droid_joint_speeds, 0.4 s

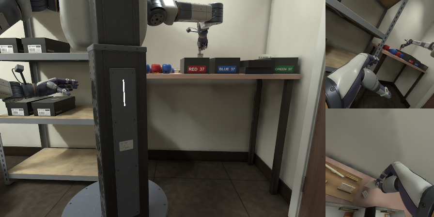R joints 53 97 -52 67 81 -48 17, 441 -808 965, 12 -10 -99, 75 -64 16, 0, tips 15 42 124, 17 53 126, 6 44 70, -10 40 62, -21 40 56. L joints -37 37 -4 115 131 -57 -46, 237 122 765, -30 -93 -23, -87 36 -34, 96, tips 15 12 123, 21 -106 124, 4 -106 125, -13 -107 122, -28 -104 102. Torso joints 602. Base. Camera -727 171 854, 85 -47 -21, -48 -87 0

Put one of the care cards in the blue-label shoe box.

[0.29, 0.38, -0.36, -0.23, 0.83, 0.15, -0.92, 1.00, 0.000, 0.000, 0.000, 0.000, 0.000, 0.000, 0.000, 0.000, -0.009, 0.000, 0.002, -0.010, -0.002, 0.001, -0.006, 0.00, 0.00, 0.00, 0.00, 0.00, 0.00, 0.00, 0.00, 0.000, 0.000, 0.000, 0.000, 0.000, 0.000, 0.000, 0.000, 0.000, 0.000, 0.000, 0.000, 0.000, 0.000, 0.000, 0.000, 0.000, 0.000, 0.000]
